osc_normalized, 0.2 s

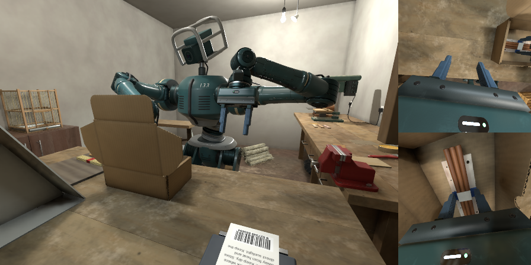R 494 47 30, 0 -1 -100, -99 -10 0, 44. L 396 298 184, 31 0 -95, -1 -100 -1, 59. Base. Camera 906 464 298, -85 -47 -23, -48 88 -1

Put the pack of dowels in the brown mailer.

[-0.008, -0.007, 0.196, 0.000, 0.000, 0.000, 0.20, 0.000, 0.000, 0.000, 0.000, 0.000, 0.000, -0.08, 0.000, 0.000, 0.000]
